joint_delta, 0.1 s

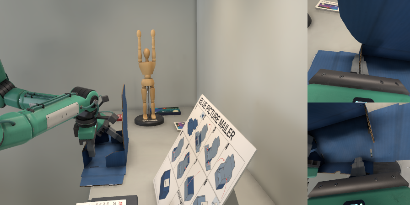R joints 32 14 -61 88 41 -80 61, 503 31 811, 3 25 -97, -6 -96 -26, 0. L joints 4 20 -28 94 -6 -43 35, 600 200 793, 76 -7 -64, -9 -100 0, 2. Torso joints 778. Base. Camera 625 -1088 1266, 8 96 -25, 100 -9 -3

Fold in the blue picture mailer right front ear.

R499504498524477494521500 L496492503480484527508498 B500500500
